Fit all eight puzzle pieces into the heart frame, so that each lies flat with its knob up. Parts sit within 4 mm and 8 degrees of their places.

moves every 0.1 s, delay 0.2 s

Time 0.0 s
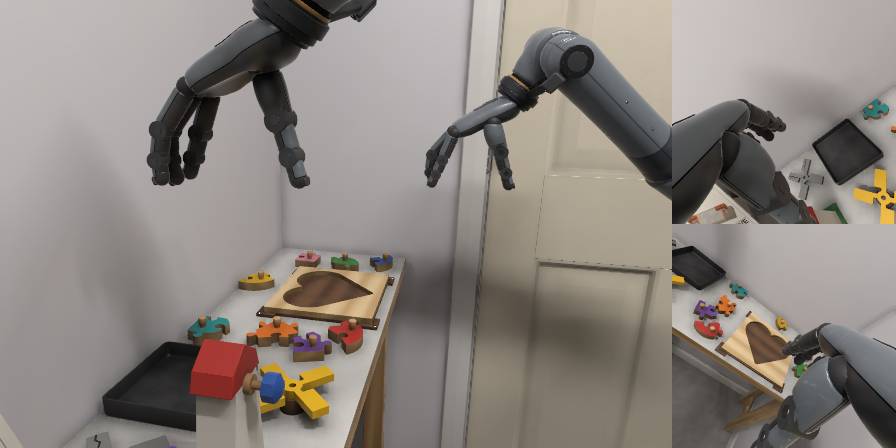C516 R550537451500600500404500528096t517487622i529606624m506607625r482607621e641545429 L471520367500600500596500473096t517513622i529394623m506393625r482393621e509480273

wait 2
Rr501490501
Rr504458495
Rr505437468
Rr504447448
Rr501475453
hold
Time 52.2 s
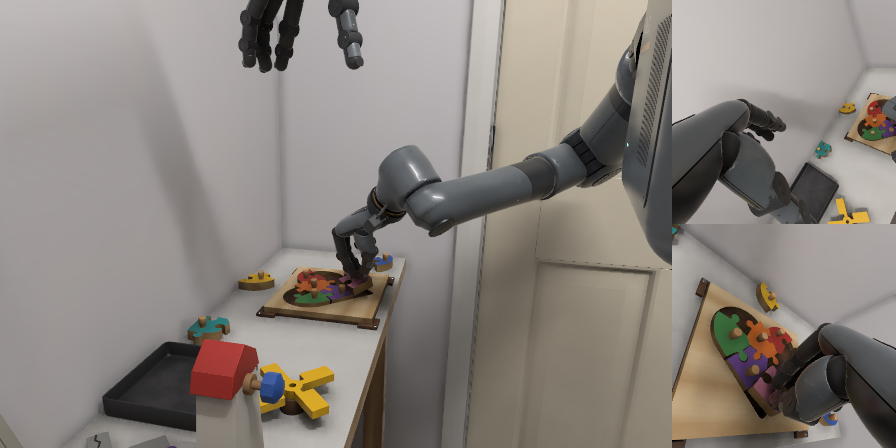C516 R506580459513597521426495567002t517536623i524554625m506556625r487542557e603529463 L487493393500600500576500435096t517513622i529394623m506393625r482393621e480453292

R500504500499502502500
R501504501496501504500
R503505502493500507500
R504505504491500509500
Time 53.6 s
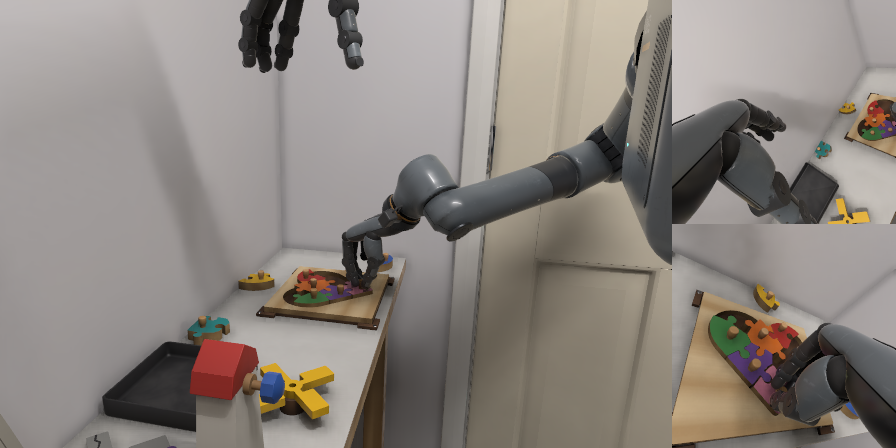C516 R507584460496600504429494570003t517535623i524555625m506556625r486542557e614526462 L487493393500600500576500435096t517513622i529394623m506393625r482393621e480453292

R500500500t500498500i500503500m500502500
R500492500t500496500i500504500m500504500
R499484499t500492500i501511500m500510500r500499504
R493482495500502501500t500494500i501509500m500508500r500499505
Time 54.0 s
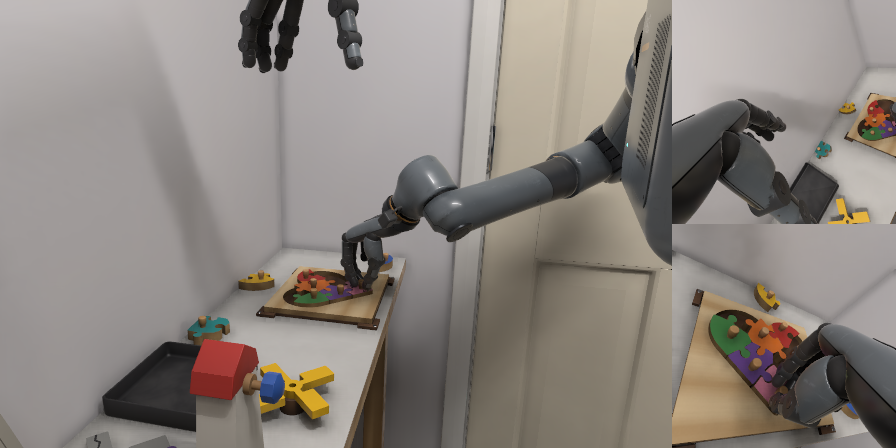C516 R507583460496600504429495570009t517533623i524558625m506559625r487541557e614526463 L487493394500600500576500435096t517513622i529394623m506393625r482393621e480453292

R485485490500505502500t500497500m500505500r500499508
R472490483500510503500i500502500
R461495476500513505500r500500504
R453497471499515506500r500500502e443529479
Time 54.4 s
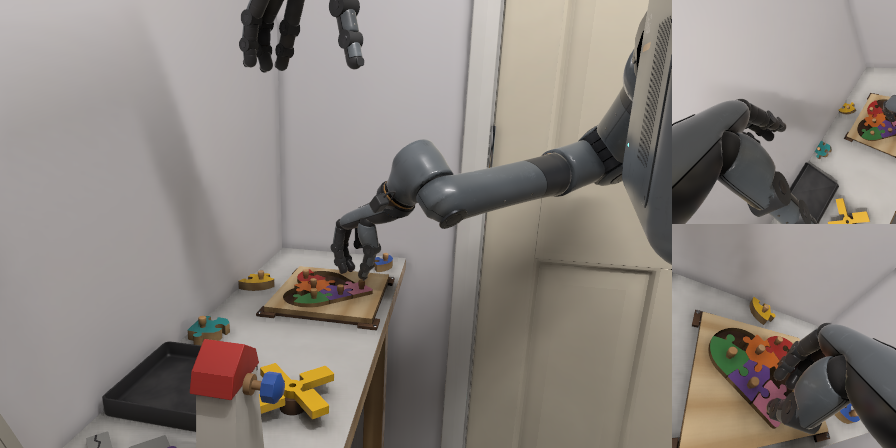C516 R501577456494600504435493575023t517527623i525567625m506566625r487540564e607530461 L487493394500600500576500435096t517513622i529394623m506393625r482393621e480453292

R450498469499517506500e438524474
R449499468499517506500r500500501e438520469
R450499467499517506500e440514464
R450499468498517507500e442506462
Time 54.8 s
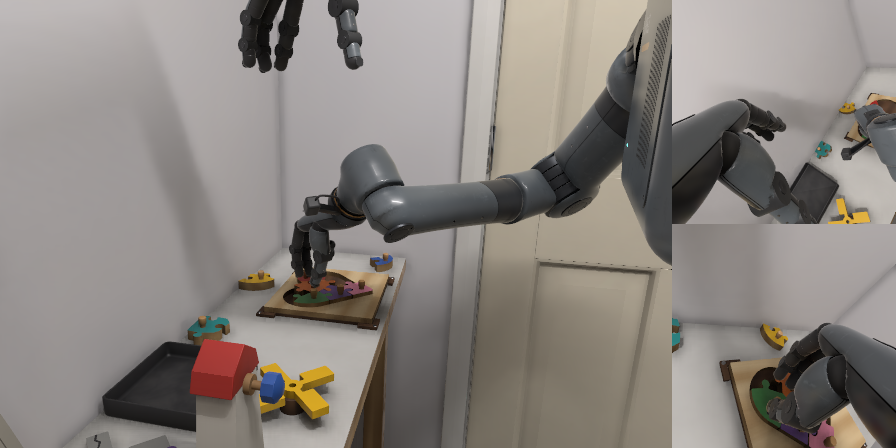C516 R477576442486599505458489590022t517528623i525567625m506566625r487540566e581541451 L487493393500600500576500435096t517513622i529394623m506393625r482393621e480453292

R450499468498517507500e445499460
R453500470497515506500e450494461
R458501474497514506500
R468504480498511505500
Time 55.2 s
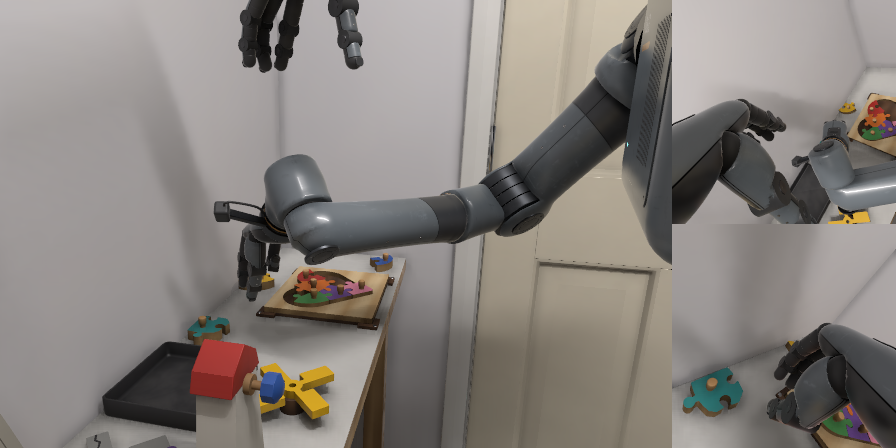C516 R458576431479598506480490597022t517528623i525567625m506566625r487540567e557542434 L487493393500600500576500435096t517513622i529394623m506393625r482393621e480453292

R479507487499507504500
R490506495499503502500
hold
hold
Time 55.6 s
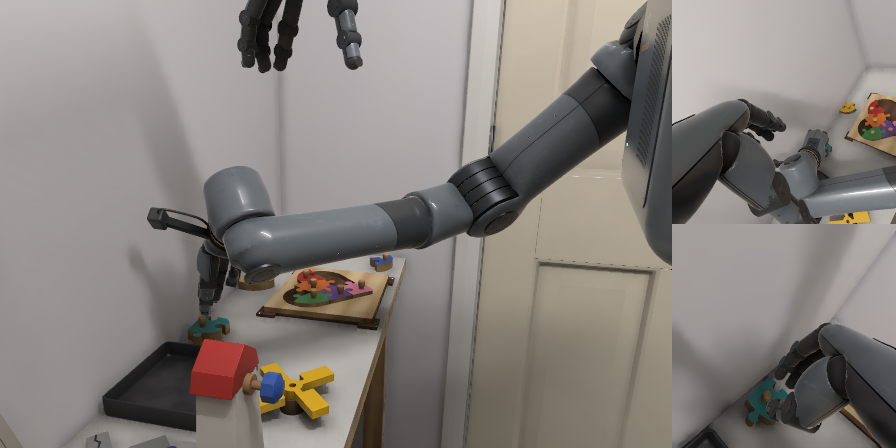C516 R447578424475597507492491599022t517528623i525567625m506566625r487540567e547538424 L487493393500600500576500435096t517513622i529394623m506393625r482393621e480453292

hold
R496507503
R492514504501500500500
R494516503
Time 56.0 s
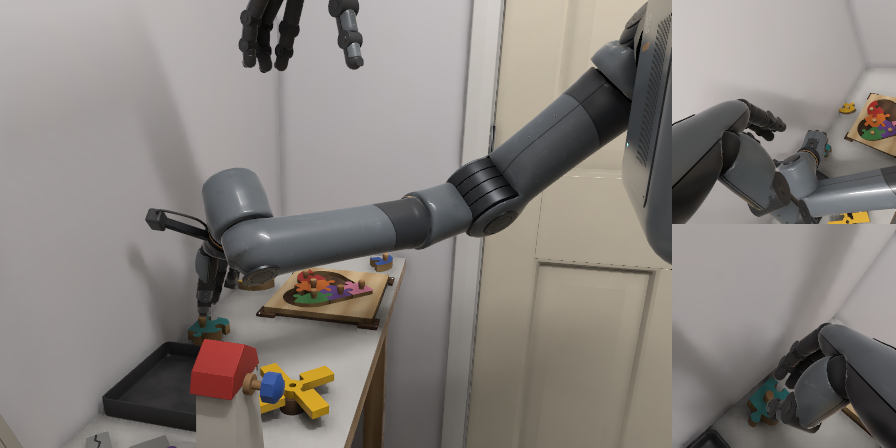C516 R447579425475597506492491599022t517528623i525567625m506566625r487540567e547538424 L487493393500600500576500435096t517513622i529394623m506393625r482393621e480453292

R498514501
R500511500
R501508500
hold
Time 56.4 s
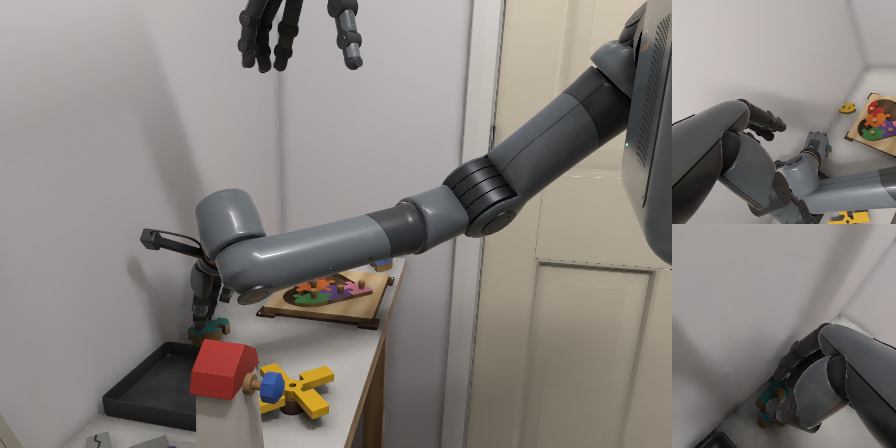C516 R445586426475597507492490599022t517528623i525567625m506566625r487540567e546538422 L487493393500600500576500435096t517513622i529394623m506393625r482393621e480453292

R500503501
hold
Rt500499501
Rt500501501i500498500m500497500
Rt500503501i500495500m500495500
Rt500505500m500495500
